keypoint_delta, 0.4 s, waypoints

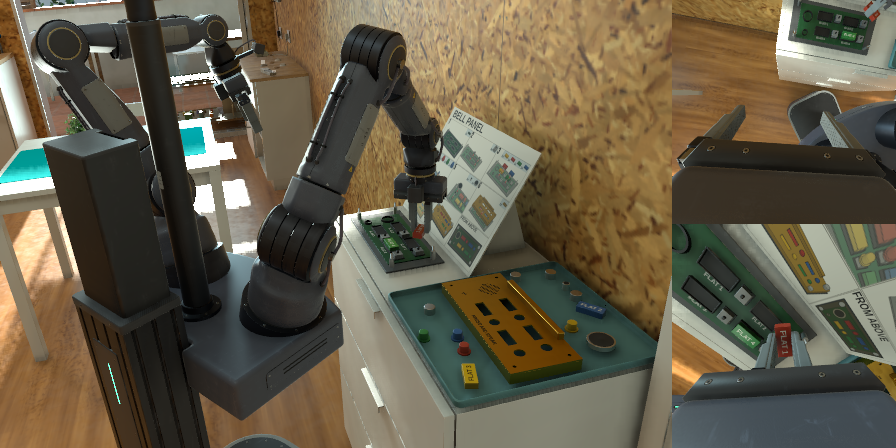R 156 604 1244, 0 100 0, 91 0 -41, 21. L -225 369 1388, 29 95 10, 32 0 -95, 110. Base. Camera 1493, -3 43 90, 100 7 0

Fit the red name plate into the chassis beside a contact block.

R468507593518500484483500519 L500500500 B500500500
